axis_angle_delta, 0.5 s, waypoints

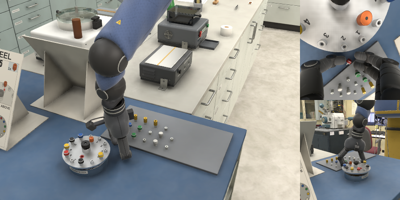R 809 2 7, 4 -23 -97, 60 -77 20, 20, tips 0 -22 158, 15 20 160, -15 20 160. Base. Camera 490 667 659, 27 -79 -55, -95 -32 0

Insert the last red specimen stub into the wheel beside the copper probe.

position: -0.1 0.1 0.0; rotation: -0.52 -0.59 0.62 0.1; gripper: 1.4; thumb: 0.0 0.5 0.0; index: 0.0 -0.4 0.0; middle: 0.0 -0.4 0.0
base: 0.0 0.0 0.0
